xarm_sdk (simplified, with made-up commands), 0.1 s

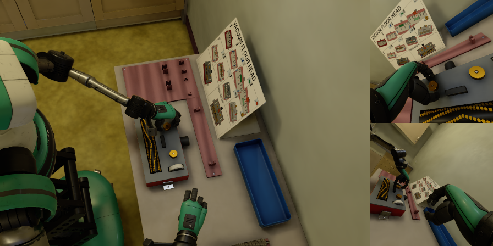R 477 -222 953, 32 56 -77, 36 68 64, 23, tips 15 28 125, 24 66 126, 6 66 125, -10 41 66, -21 39 60. L 494 117 824, 5 -3 -100, -98 -18 -4, 42, tips 15 -18 125, 24 -75 126, 6 -75 125, -10 -40 66, -21 -39 59. Base. Camera 295 -560 2171, 17 44 -88, 96 -27 5
right.set_servo_cartesian([476.6, -222.1, 952.8, 140.0, 0.8, 151.3])
right.set_gripper_position(206)
right.move_thumb(14.8, 27.7, 124.5)
right.move_index(24.2, 66.0, 125.5)
right.move_middle(6.4, 65.8, 125.0)
right.move_ring(-10.2, 40.7, 66.2)
right.move_little(-21.1, 38.9, 59.9)
left.set_servo_cartesian([494.0, 117.1, 824.0, -177.5, -2.0, -79.7])
left.set_gripper_position(370)
left.move_thumb(14.9, -18.2, 124.6)
left.move_index(23.6, -75.0, 125.7)
left.move_middle(6.2, -75.0, 125.3)
left.move_ring(-10.1, -40.0, 65.7)
left.move_little(-21.1, -39.1, 59.4)
base.move(0.0, 0.0, 0.0)

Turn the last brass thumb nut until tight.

right.set_servo_cartesian([476.6, -222.0, 952.8, 140.0, 0.8, 151.3])
right.move_thumb(14.7, 27.9, 124.5)
right.move_middle(6.4, 65.7, 125.0)
right.move_ring(-10.2, 40.7, 66.3)
right.move_little(-21.5, 38.7, 59.8)
left.set_servo_cartesian([491.7, 118.8, 823.7, -177.5, -2.0, -79.7])
left.set_gripper_position(274)
left.move_thumb(15.0, -23.9, 124.6)
left.move_index(23.6, -69.6, 125.7)
left.move_middle(6.2, -70.4, 125.3)
left.move_ring(-10.1, -40.0, 66.0)
left.move_little(-20.7, -39.2, 59.5)
base.move(0.0, -0.1, 0.0)
